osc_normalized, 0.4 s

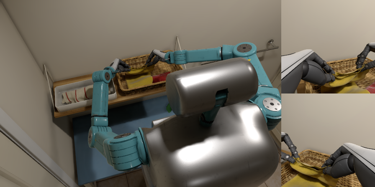R 588 2 540, 12 62 -78, 99 0 15, 0, tips 12 44 124, 21 49 125, 3 54 127. L 588 118 540, 11 -72 -69, -99 0 -15, 0, tips 15 -40 125, 22 -52 126, 3 -45 123. Base. Camera -242 246 1386, 60 -14 -79, -27 -96 -3

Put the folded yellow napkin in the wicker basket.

[-0.062, 0.000, -0.040, -0.008, 0.058, -0.002, 1.00, 0.000, 0.000, 0.000, 0.000, 0.000, 0.000, 0.000, 0.000, 0.000, -0.060, 0.001, -0.039, 0.000, 0.061, 0.004, 0.99, 0.000, 0.000, 0.000, 0.000, 0.000, 0.000, 0.000, 0.000, 0.000, 0.000, 0.000, 0.000]
